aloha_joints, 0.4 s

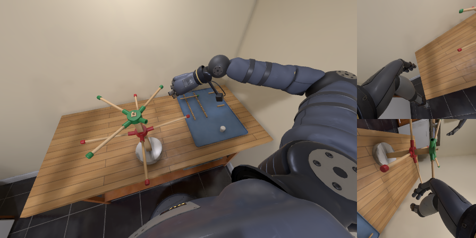R joints 87 72 -88 118 95 -39 -64, 529 -217 297, 65 1 -76, -5 100 -4, 16, tips 15 31 124, 24 62 125, 7 63 125, -10 40 66, -22 39 60. L joints 75 106 -50 127 93 -73 26, 380 420 394, 0 0 -100, -100 0 0, 96, tips 15 12 123, 21 -106 124, 4 -106 125, -13 -107 122, -28 -104 102. Torso joints 761. Base. Camera 118 -31 666, 56 -26 -78, -42 -91 0
[1.304, 1.842, -0.879, 2.224, 1.622, -1.282, 0.456, 1.00, 0.015, 0.012, 0.123, 0.021, -0.106, 0.124, 0.004, -0.106, 0.125, -0.013, -0.107, 0.122, -0.028, -0.104, 0.102, 1.526, 1.258, -1.530, 2.068, 1.662, -0.686, -1.124, 0.17, 0.015, 0.031, 0.124, 0.024, 0.062, 0.125, 0.007, 0.063, 0.125, -0.010, 0.040, 0.066, -0.022, 0.039, 0.060, 0.761, 0.000, 0.000, 0.000]

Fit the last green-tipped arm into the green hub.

[1.304, 1.842, -0.879, 2.223, 1.621, -1.282, 0.455, 1.00, 0.015, 0.012, 0.123, 0.021, -0.106, 0.124, 0.004, -0.106, 0.125, -0.013, -0.107, 0.122, -0.028, -0.104, 0.102, 1.434, 1.246, -1.566, 1.938, 1.492, -0.532, -0.845, 0.17, 0.015, 0.031, 0.124, 0.024, 0.062, 0.125, 0.007, 0.063, 0.125, -0.010, 0.040, 0.066, -0.021, 0.039, 0.059, 0.761, 0.000, 0.000, 0.000]
